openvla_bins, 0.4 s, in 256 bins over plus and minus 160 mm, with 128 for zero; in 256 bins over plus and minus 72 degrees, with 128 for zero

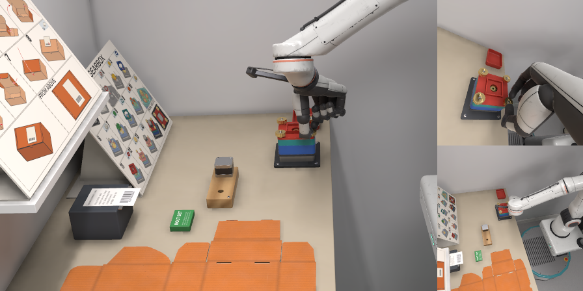R 234 -31 1806, 10 87 48, 50 -46 73, 6, tips 23 46 154, 25 84 157, 9 62 99, -14 58 88, -30 57 79. Base. Camera 1677, -9 -89 -44

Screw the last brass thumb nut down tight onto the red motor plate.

128 129 127 131 159 143 0 129 130 127 129 126 127 128 128 127 128 129 127 128 128 127 128 128 128
